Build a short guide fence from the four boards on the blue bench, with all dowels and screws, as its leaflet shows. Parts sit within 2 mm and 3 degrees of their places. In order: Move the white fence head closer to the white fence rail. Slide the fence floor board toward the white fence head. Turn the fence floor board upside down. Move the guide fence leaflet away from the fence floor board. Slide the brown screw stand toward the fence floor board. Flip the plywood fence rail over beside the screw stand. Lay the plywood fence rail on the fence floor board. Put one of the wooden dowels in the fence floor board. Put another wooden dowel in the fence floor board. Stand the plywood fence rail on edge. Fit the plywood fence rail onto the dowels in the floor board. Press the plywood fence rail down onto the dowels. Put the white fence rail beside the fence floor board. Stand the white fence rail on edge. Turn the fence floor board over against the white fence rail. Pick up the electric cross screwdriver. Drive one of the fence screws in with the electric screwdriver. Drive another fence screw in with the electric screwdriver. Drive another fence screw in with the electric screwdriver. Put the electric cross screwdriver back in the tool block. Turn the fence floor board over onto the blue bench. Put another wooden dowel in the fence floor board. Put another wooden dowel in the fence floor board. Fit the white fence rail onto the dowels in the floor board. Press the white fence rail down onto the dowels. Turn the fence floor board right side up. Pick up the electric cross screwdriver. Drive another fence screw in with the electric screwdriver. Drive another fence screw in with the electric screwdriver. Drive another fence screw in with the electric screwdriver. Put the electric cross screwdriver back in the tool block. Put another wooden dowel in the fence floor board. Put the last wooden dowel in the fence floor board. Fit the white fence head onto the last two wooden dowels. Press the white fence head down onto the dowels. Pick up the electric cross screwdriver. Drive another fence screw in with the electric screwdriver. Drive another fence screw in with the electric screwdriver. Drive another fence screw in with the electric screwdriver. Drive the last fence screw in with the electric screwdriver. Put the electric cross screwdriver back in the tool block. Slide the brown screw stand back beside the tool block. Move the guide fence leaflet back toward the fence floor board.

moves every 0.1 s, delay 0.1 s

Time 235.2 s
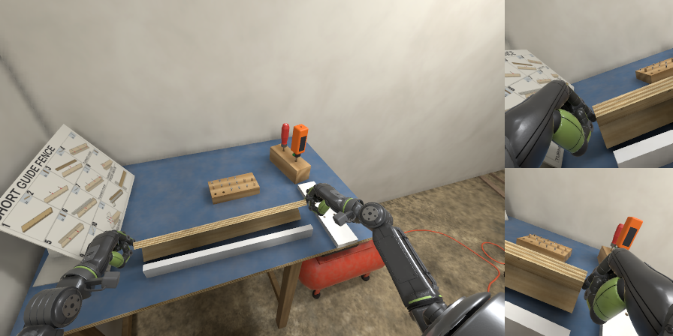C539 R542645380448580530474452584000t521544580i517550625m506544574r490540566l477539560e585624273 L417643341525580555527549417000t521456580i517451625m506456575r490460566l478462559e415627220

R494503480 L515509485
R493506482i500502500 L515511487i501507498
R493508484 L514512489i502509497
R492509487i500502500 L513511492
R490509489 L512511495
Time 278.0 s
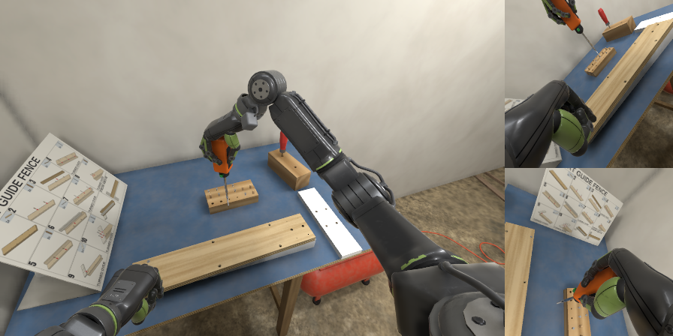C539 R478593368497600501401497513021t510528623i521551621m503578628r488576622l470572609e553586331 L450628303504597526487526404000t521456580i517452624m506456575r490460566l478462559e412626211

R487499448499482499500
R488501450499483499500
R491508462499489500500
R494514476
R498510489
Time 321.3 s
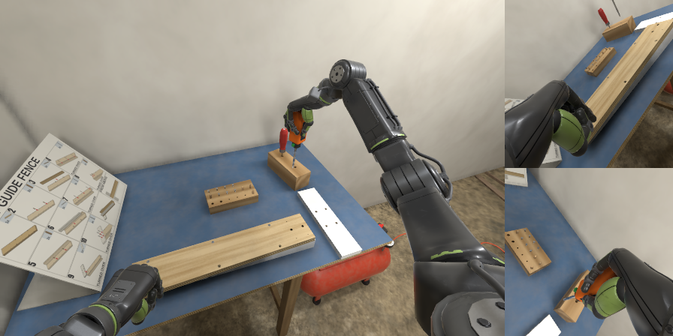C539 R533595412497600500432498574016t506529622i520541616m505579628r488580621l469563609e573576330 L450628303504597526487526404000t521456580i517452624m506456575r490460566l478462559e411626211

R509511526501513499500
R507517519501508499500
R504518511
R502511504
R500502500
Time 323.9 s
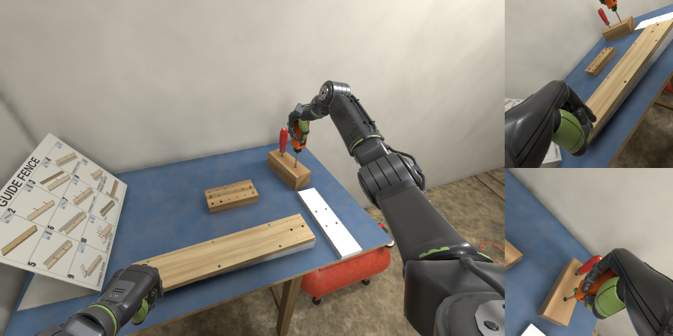C539 R536612426500600502448498585016t506529622i520541616m505579628r488580621l469563609e564575332 L450628303504597526487526404000t521456580i517452624m506456575r490460566l478462559e411626210

hold
hold
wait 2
R499496497
hold
hold
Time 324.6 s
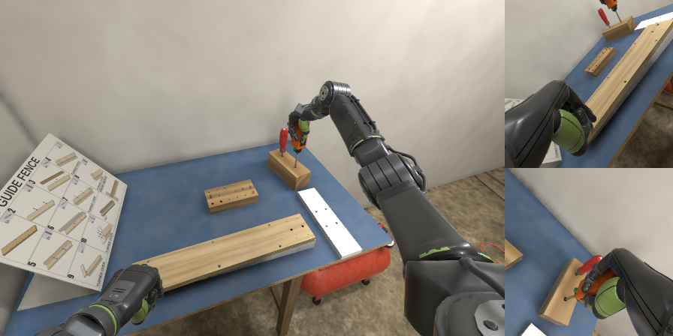C539 R536611426500600503448498585016t506529622i520540616m506579628r488580621l469564609e564576332 L450628303504597526487526404000t521456580i517452624m506456575r490460566l478462559e411626210

hold
R499504498
R499510498
R499513498
R500512499
R499511498
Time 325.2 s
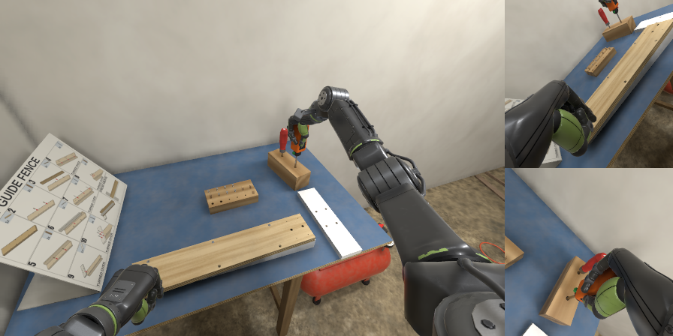C539 R536615426500600502448498585016t506529622i520540616m506579628r488580621l469564609e564577332 L450628303504597526487526404000t521456580i517452624m506456575r490460566l478462559e411626210

R499511498
R499508498
R500504498
R499501498
R499501498
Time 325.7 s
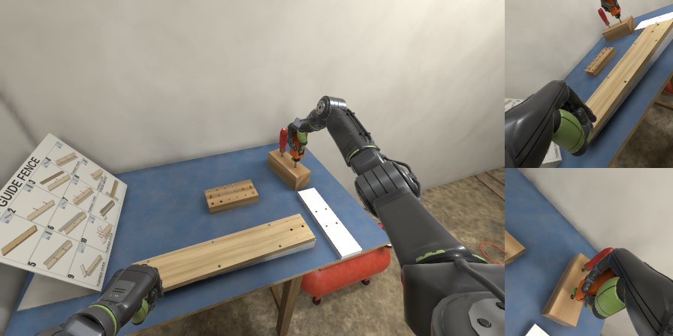C539 R536622426500600502448498585016t506529622i520540616m506579628r488580621l469564609e563580331 L450628303504597526487526404000t521456580i517452624m506456575r490460566l478462559e411626210

hold
R500498498i500495496l506498500
hold
hold
R499498498t506529489i500497498m499482496r500496500l503499499
Rt499500500i500500501m500499500r500499500l500500499
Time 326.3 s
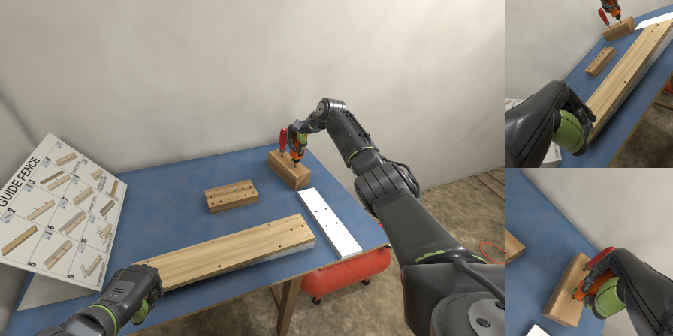C539 R536623426500600502448498585016t506529622i520540615m506579628r488580621l469564610e563580331 L450628303504597526487526404000t521456580i517452624m506456575r490460566l478462559e411626210

Rt500498500i500502501m500502500r500502500l500502500
R500497498t500497500i500505501m501504500r500504500l500504500
Rt504490500i500520506m500508499r500511500l502510501
Rt507477500i500541508m500518497r500524500l504524500
Rt508481501i500546507m499511497r500525499l506524499
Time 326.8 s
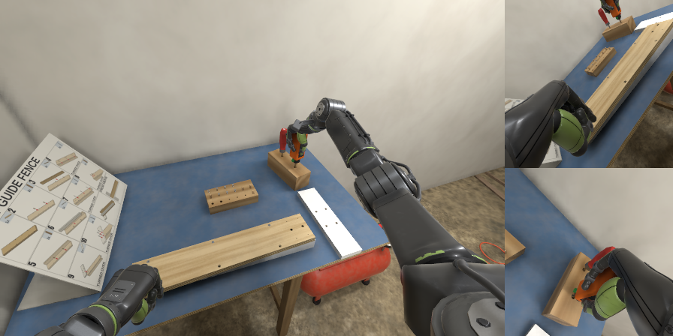C539 R536623426500600503448498585032t507521623i520550619m506585628r488588621l467571610e563580331 L450628303504597526487526404000t521456580i517452624m506456575r490460566l478462559e411626211

Rt506489501i501547500m499502498r499520497l507519497
Rt503499501i501535496m499494499r499510497l507511495
Ri501512499m499493500r499495501l505507496
Rt501501500i500489502m499495500r500487502l504504498
Ri500482504r500486503l503503498
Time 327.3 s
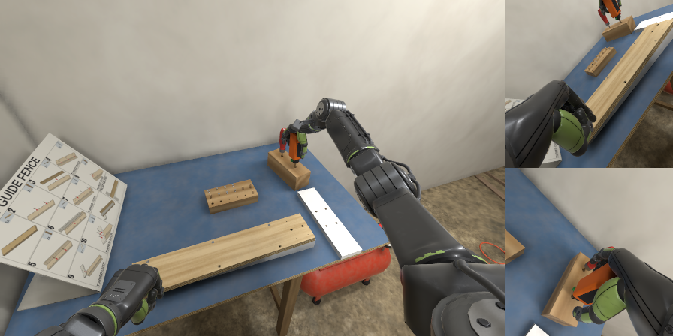C539 R536623426500600503448498585075t514507624i521604622m504589625r487609620l476595607e563580331 L450628303504597526487526404000t521456580i517452624m506456575r490460566l478462559e411626211

Ri500486502r500487501l502504498
Rl502501500
R500494498r500493500l501499500
R500486498l501497501
R499476498r500497500l500497501
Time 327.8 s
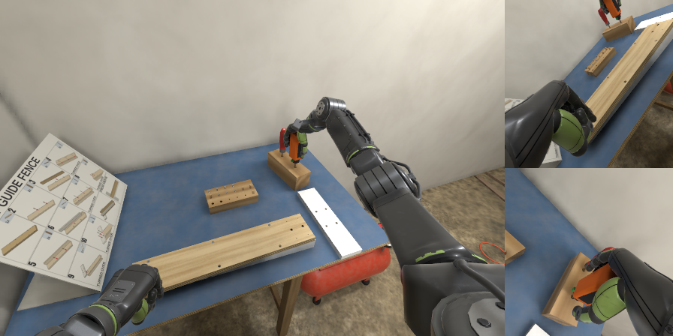C539 R536622426500600502448498585065t515507624i521587625m504587625r488593622l476595606e563580331 L450628303504597526487526404000t521456580i517452624m506456575r490460566l478462559e411626211

R499469498r500495500l499497502
R500464498l499497502
R501461498l499496502
R501462498l498496501
R500467498l498498501
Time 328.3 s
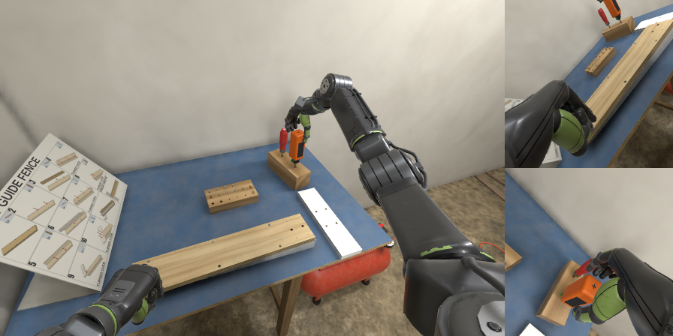C539 R536604426500600503448498585065t515507624i521587625m504587625r488587622l474590609e564574333 L450628303504597526487526404000t521456580i517452624m506456575r490460566l478462559e411626211

R499477497
R499489498
hold
hold
hold
hold
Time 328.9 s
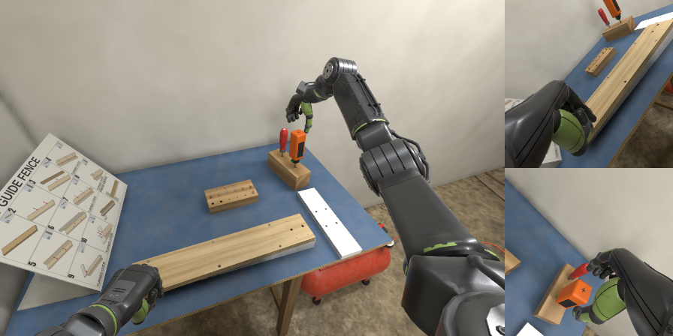C539 R536597426500600503448498585065t515507624i521587625m504587625r488587622l473589609e563569334 L450628303504597526487526404000t521456580i517452624m506456575r490460566l478462559e411626211

Rl500501500
Rt516509501i501509499m500504501
Rt542530495i502524495m500517501r499510500l499503499
Rt555554479i504543483m500539496r497528496l496511496
Rt540571461i505545475m501556481r495547484l491524486
Rt500573453i503528482m501548477r496541482l489530479
Rt484549466
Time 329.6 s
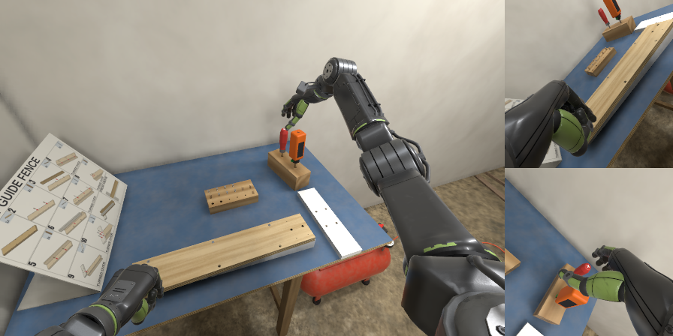C539 R536597426500600503448498585056t572555607i525627611m504625622r485615618l469599606e563569334 L450628303504597526487526404000t521456580i517452624m506456575r490460566l478462559e411626211

Rt486520487i500505495m500505495r499510491l495513487
Rt496500501i497494506m500490507r499504495
Rt497485511i491464523m499451521r500481512l499498502
Rt488472513i491429528m500409501r504429513l505461516
Rt476460508i495419516m502409468r507403480l513427500
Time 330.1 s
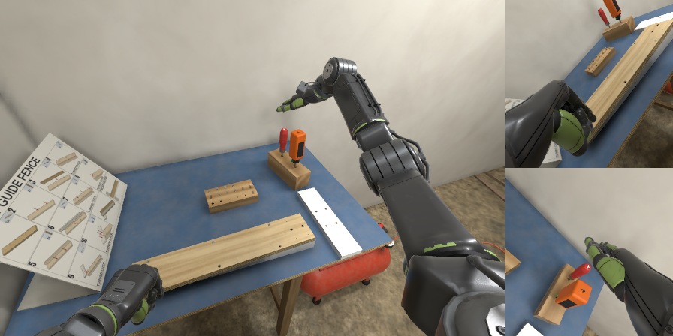C539 R536597426500600503448498585021t559598580i523631609m504636616r482638604l461619590e563569334 L450628303504597526487526404000t521456580i517452624m506456575r490460566l478462559e411626211

Rt468457495i499446503m503441453r507423454l516425470
Rt476469493i500476497r504468452l508456456
Rt486484494i500493498l505488471
Rt492494497i500496499m500499494r500500492l503500489
R500499496m500500496l501501496 L499499499
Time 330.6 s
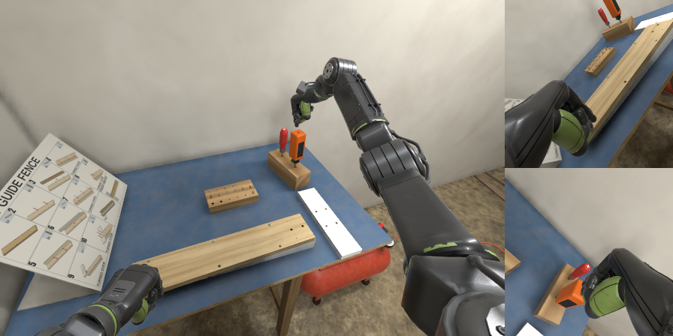C539 R536597426500600503448498585000t525547582i517552626m506543579r490540569l477538564e563569334 L450628303504597526487526404000t521456580i517452624m506456575r490460566l478462559e411626211

R502504486498501502500t498498499l501501497 L494499500498497497500
R505511475496502504500e525521489 L489500501495495494500
R507518463493503505500e534527482 L484501502493493492500
R508522456492504506500e539527477 L480501504492491491500
R509524452491505507500e539526473 L478501504491490490500
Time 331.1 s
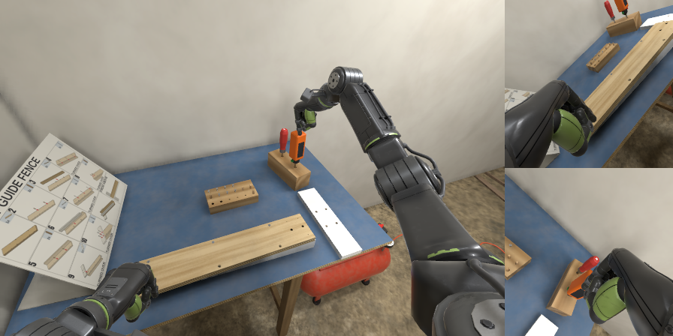C539 R538602417496600497450500587000t521544580i517549625m506543575r490540567l478539560e573577329 L446628304510597520495521402000t521456580i517452624m506456575r490460566l478462559e411625212

R509524452491505507500e537521471 L478502503491490489500
R509525452491505507500 L478502504491490489500
R509525452490505507500 L478502504491490490500
R509524452490504507500 L478502504490489490500
R509524452491504507500 L478502504490489490500
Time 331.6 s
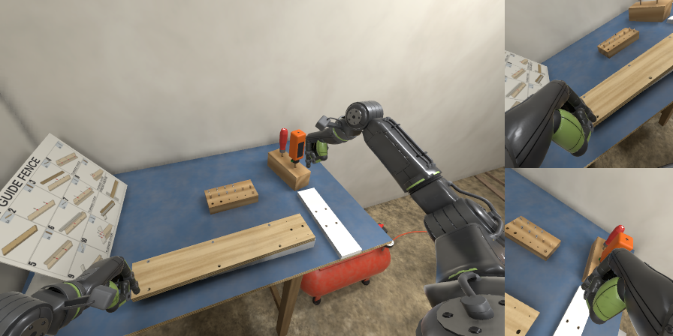C539 R543616391483597483458509591000t521544580i517548625m506543575r490540567l478539560e594588313 L435630306527596507516503401000t521456580i517452624m506456575r490460566l478462559e409624216

R509525452491505507500 L479503503491490490500
R509526453491504507500 L479504503492491490500
R508529457492503506500 L478511503493492492500
R507533462493503505500 L479519503494494495500
R505532473 L483523502497496497500
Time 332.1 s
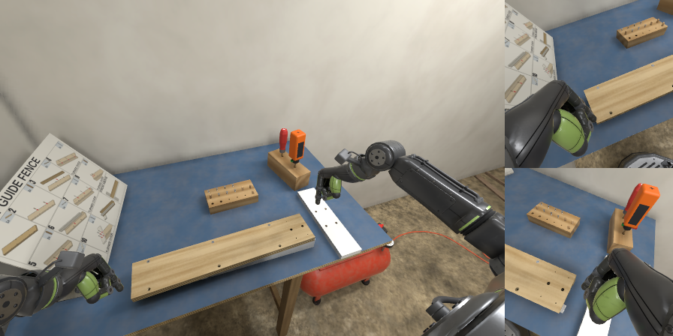C539 R548630366470591470464518592000t521544580i517548625m506543575r490540567l478539560e610588293 L424632309544590498532483407000t521456580i517452624m506456575r490460566l478462559e407623220

R503525485 L489521501
R501514493 L495513499
hold
hold
L499499499
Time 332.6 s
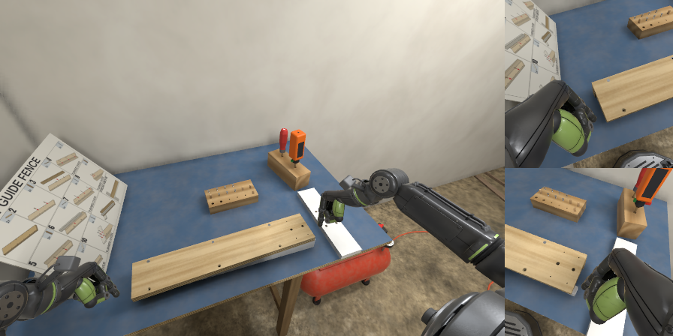C539 R550641358467589468465520592000t521544580i517548625m506543575r490540567l478539560e611593286 L419641309547588497535479409000t521456580i517452624m506456575r490460566l478462559e408623218

hold
hold
R499499499
R499499500
hold
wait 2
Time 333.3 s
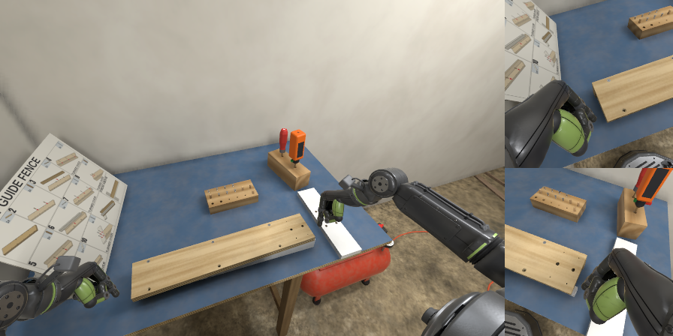C539 R550641359467589468465521591000t521544580i517548625m506543575r490540567l478539560e611593286 L419641309546589498535479409000t521456580i517452624m506456575r490460566l478462559e408623218

R498508498 L503507501500501500500
R496517497 L506515503
R495519496500501500500 L507517504
R494516496 L508513505
R492509495 L508507503
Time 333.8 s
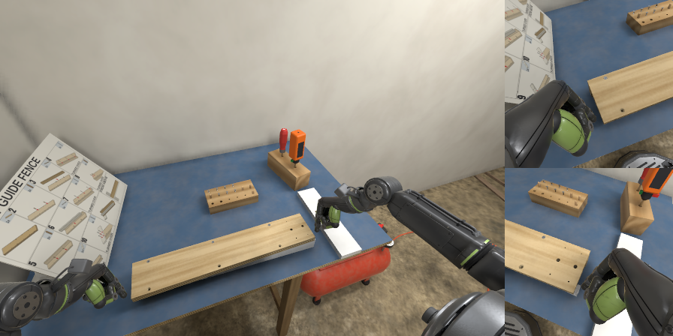C539 R548648358467589467466521592000t521544580i517548625m506543575r490540567l478539560e609596285 L421647311546589497534479408000t521456580i517452624m506456575r490460566l478462559e410624218

R491502496 L508502502
R491499496 L508500501
R491499495 L509499502i500501500
R491499495
R491499495 L510499502i500499500
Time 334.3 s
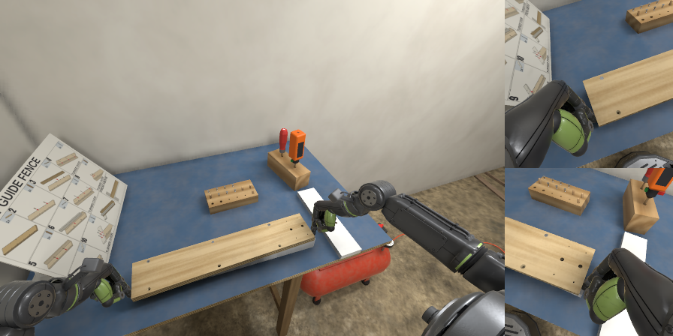C539 R546650357468589469467521592000t521544580i517548625m506543575r490540567l478539560e608598285 L423648313545589497535479409000t521456580i517453624m506456575r490460566l478462559e411625219

hold
hold
R492495497i500499500 L508494503
R492490498 L506489504i500499501
R492486499 L506485505i500499501
R493484498 L506484505i500498501
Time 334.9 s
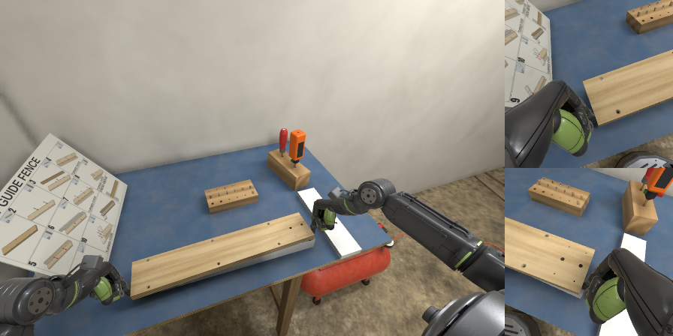C539 R546648358468589468467521592000t521544580i517550625m506543575r490540567l478539560e608597286 L423647313545589497535479409000t521456580i517453624m506456575r490460566l478462559e411625220

R494484496 L507484504
R494484494 L507485502
R494485495 L507486502
R494487496i501495498 L507489503
R493490499 L506492506
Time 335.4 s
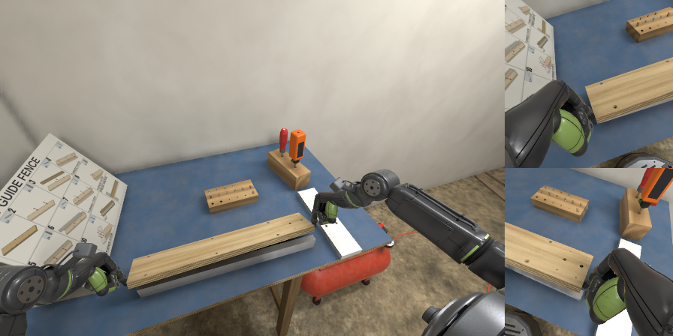C539 R546642358468589468467521592000t521544580i517552626m506543575r490540567l478539560e610594287 L422640315545589497535479409000t521456580i516447626m506456575r490460566l478462559e409623223

R492491503 L505494509
R490494508i501497499 L504496513501502498500i501505498
R489496512i500498500 L503499517i501506498
R487498515 L502502519i501505498
R487501516i501496499 L502505520i501506498
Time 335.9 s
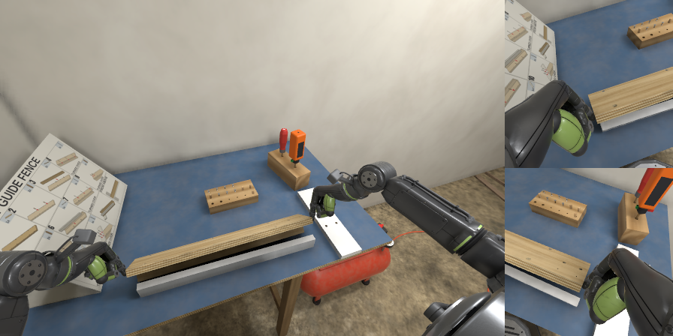C539 R544639363468589468467521592000t521544580i517550625m506543575r490540567l478539560e608594291 L420638321545589497535479409000t521456580i517451625m506456575r490460566l478462559e409621229

R487505516i501495498 L503508520
R487507516 L503510520i500502500
R487505515i500499500 L504508520500501499500
R488503514i500502501 L504505519i499496502
R488503513i500503501 L505504518i499494503
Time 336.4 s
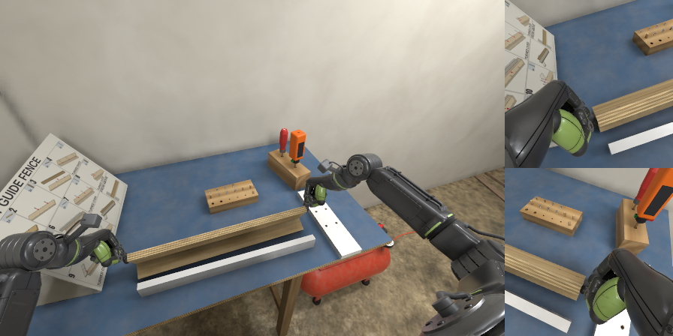C539 R541641374468589468466521592000t521544580i519540621m506543575r490540567l478539560e600597300 L417640331545589497534479408000t521456580i519461621m506456575r490460566l478462559e409618239

R489503514i500502501 L502503518i499496502
R493503515i499504502 L494504516
R494504515i499505502 L494507515i499496501
R494507515i499503501 L494508515i499495502e499491513
R494509514i499503501 L495510514i499495502e496489511
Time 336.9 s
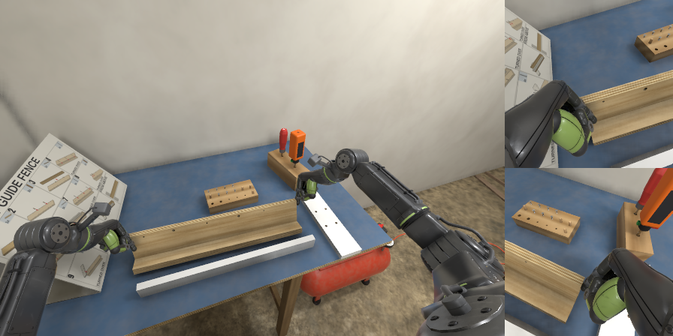C539 R536643382467589467465521591000t521544580i518546624m506543575r490540567l478539560e591600307 L416643341546589497534479408000t521456580i518455624m506456575r490460566l478462559e411614246

R494510513 L495511512i500498501
R495511511 L495512510i500501500
R495513509 L496514508
R496514508i500499500 L496514507
R498514506 L498514505i500502499
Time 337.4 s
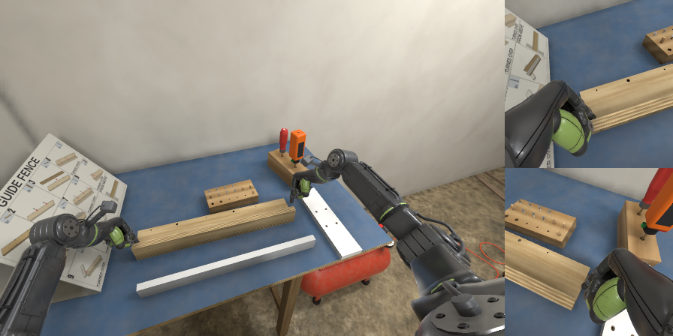C539 R533650389467588467465521591000t521544580i517549625m506543575r490540567l478539560e583602311 L414650348547588497534479408000t521456580i517451625m506456575r490460566l478462559e412610251

R498512504 L499513504i500501500
R498512504500501500500 L499518502
R498511504 L500522501
R499508503 L501522500t500497499
Ri500499500 L503522498
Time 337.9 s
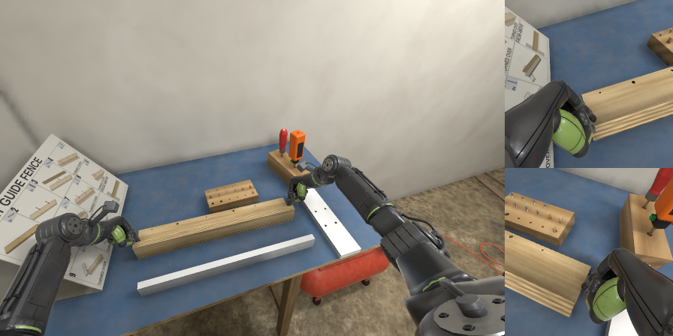C539 R532657393466588468466521592000t521544580i517547624m506543575r490540567l478539560e576603316 L412653353546589498534481408000t522458581i517452625m506456575r490460566l478462559e412608257

Lt499496499
Ri500503501 Lt500498499i500497501
Ri499504502 Li499494503
Lt501500500i498492504
R501501498i499505502 L504509495i498490504
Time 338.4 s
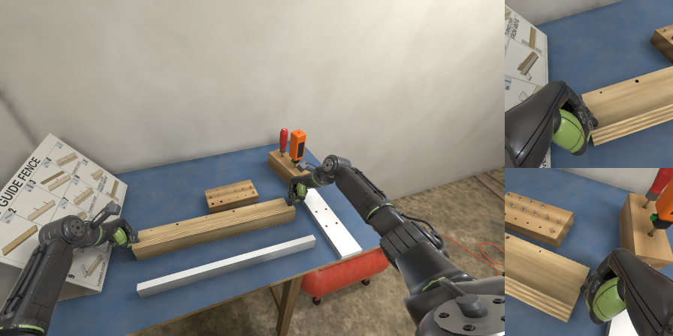C539 R532657393466588468466521592000t521543580i518543623m506543575r490540567l478539560e577603314 L412656352546589498534480408000t521455580i519462620m506456575r490460566l478462559e414608256

R505502500i499507502 L500509494
R509500501 L495508492i497485505
R511493502502500500500 L490503490500500502500i497483506
R511483502503500501500i499502501 L486496489502500502500i497482506
R508469501505500502500 L486479491504499502500t500499500i497484505
